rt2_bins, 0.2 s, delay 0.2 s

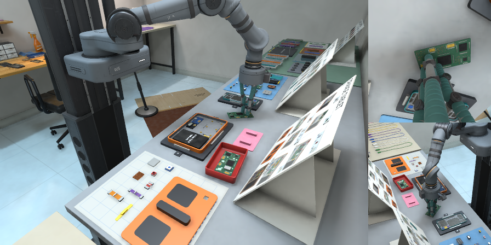R 552 324 22, 1 1 -100, -39 -92 -1, 17. Base. Camera 800 -539 488, -48 71 -52, 83 55 -2

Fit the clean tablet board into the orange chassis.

0 128 128 130 128 128 128 255 128 128 128
